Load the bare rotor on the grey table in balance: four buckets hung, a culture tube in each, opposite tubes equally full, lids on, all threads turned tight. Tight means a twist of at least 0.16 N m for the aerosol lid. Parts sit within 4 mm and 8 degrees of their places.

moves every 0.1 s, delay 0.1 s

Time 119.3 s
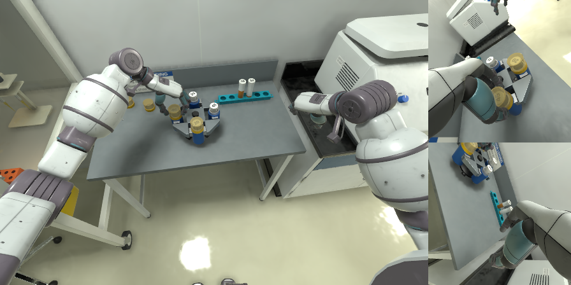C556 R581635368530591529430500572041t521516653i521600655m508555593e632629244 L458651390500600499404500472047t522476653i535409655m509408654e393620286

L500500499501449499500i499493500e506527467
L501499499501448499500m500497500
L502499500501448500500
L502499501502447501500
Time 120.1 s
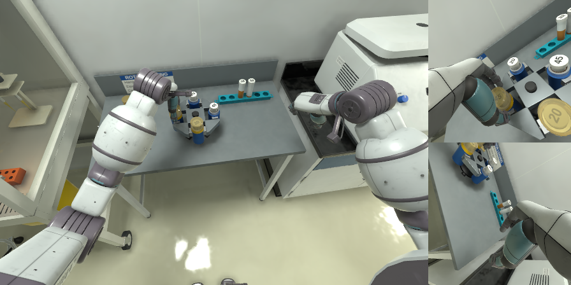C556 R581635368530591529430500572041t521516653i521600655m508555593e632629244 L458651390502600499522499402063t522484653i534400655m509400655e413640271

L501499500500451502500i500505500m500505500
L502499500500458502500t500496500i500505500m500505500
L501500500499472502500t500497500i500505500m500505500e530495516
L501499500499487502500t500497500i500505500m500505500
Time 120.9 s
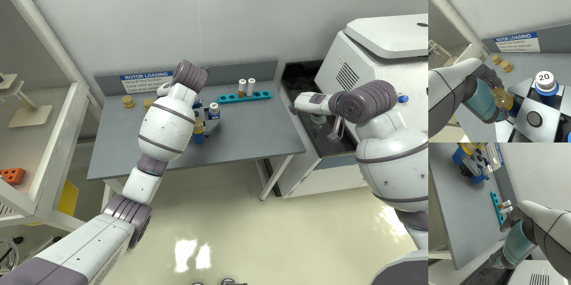C556 R581635368530591529430500572041t521516653i521600655m508555593e632629244 L458651390500600500587500450046t522477653i534411655m509410655e440641280

L501500500500502500500t500487498i499504499m500506498
L500500500500513500500t500485498i499506499m499507498
L499500500500527500500
L498501500500541500500t501486497i500507499m500508498e454503483
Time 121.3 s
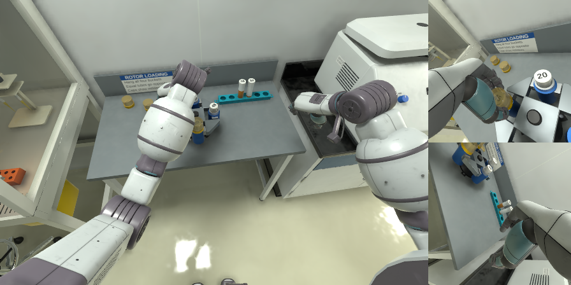C556 R581635368530591529430500572041t521516653i521600655m508555593e631629244 L458651390500600500583500444043t522475653i533411654m509411654e438642279

L498501500500550500500
L498501500500554499500
L499501500500554499500e439486488
L499502500500554499500
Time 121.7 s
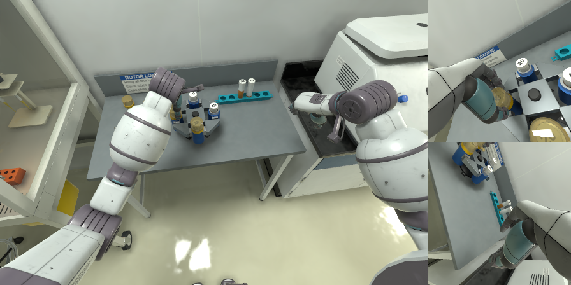C556 R581634368530591530430500572041t521516653i521600655m508555593e632629244 L459651390499600499529500404043t522475653i534412654m509411654e417641272

L498502500500555499500
L498502500499554498500
L498502500499552498500
L498502501499552499500e483474524
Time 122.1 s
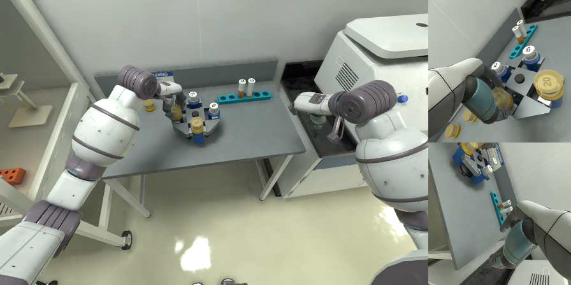C556 R581635368530591529430500572041t521516653i521600655m508555593e632629244 L459651390498600500453499412042t522474653i534412654m509411654e395631274

L498502501499552499500
L499502501499547499500
L499502501499540500500t496486498i499508499
L499502500499527500500
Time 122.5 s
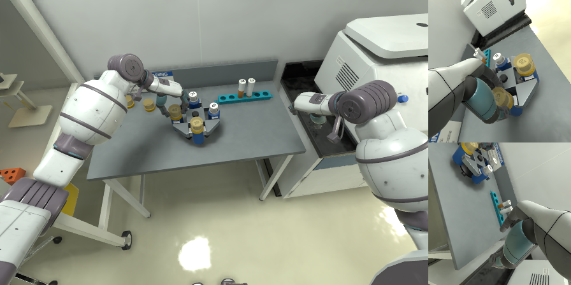C556 R581635368530591529430500572041t521516653i521600655m508555593e632629244 L458651390500600501406500466042t526474653i534411655m509412654e391620285

L499502499498513500500
Lt493487497i499510498m500504499
hold
L500500500500500500500
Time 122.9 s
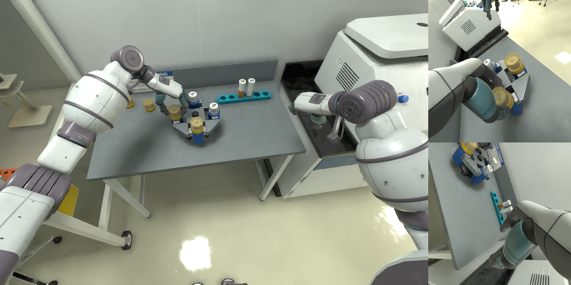C556 R581635368530591529430500572041t521516653i521600655m508555593e631629244 L458651390500600500401500488041t526474653i534410655m508414654e393616290

Lt492487497
hold
hold
hold
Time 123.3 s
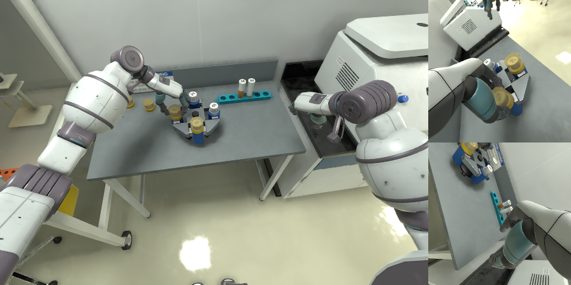C556 R581635368530591529430500572041t521516653i521600655m508555593e632629244 L458651390500600500401501487041t525474653i534410655m508413654e393616290

L499501500t496493499i500505499m501502500
L499501499500502500500t501500500i500501500m500501500
Lt500501500i500499500m500499500
hold
Lt499501500i500499500m500499500
Li500499500m500499500
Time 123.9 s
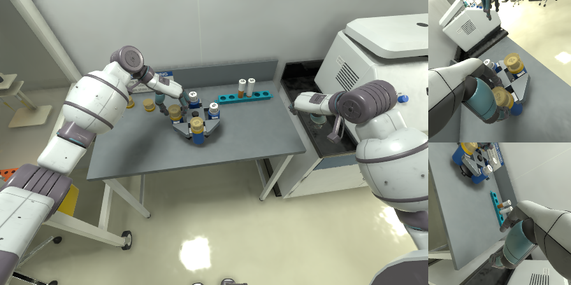C556 R581635368530591529430500572041t521516653i521600655m508555593e632629244 L458651390501600500401501489045t526475653i534408655m508412654e393616290

L500498500t499505500i500495500m500494500
L500493500t498507500i499493500m501489500
L499478501500496500500t497505500
L495467504500490500500t497500500i500501500m501499500
L481468516500482500500t498501500i500499500m501499500
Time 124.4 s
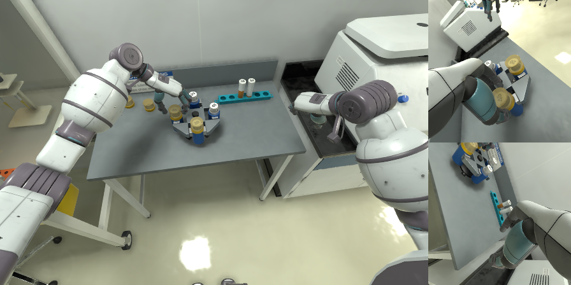C556 R581635368530591529430500572041t521516653i521600655m508555593e632629244 L458647390501600500401501487059t524481653i533402655m508402654e392615290

L467479530499476500500t499503500i500498499m501498500
L457490540500475500500
L453497543501476500500i500498500
L452501543501475500500
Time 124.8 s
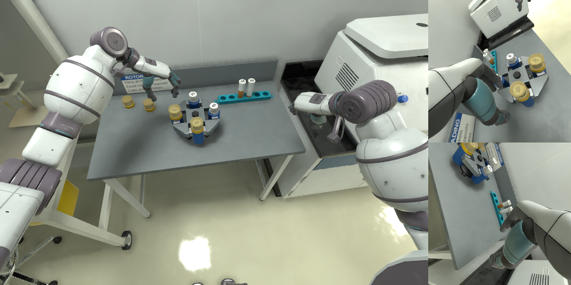C556 R581635368530591530430500572041t521516653i521600655m508555593e632629244 L446637401500600499410500457063t522483653i533401654m509400654e388611292

L453504543501474500500
L455513541501472500500
L459527537501470501500
L469543528501470501500
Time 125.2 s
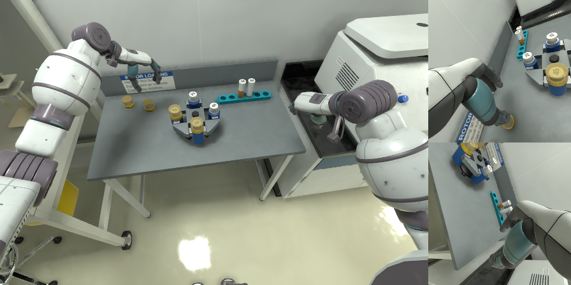C556 R581634368530591530430500572041t521516653i521600655m508555593e632629244 L426639419501600499432500427064t522484653i533399655m509400654e388607295

L481552519502471501500
L491552509502477501500
L498541503502483501500
L501523500501491501500
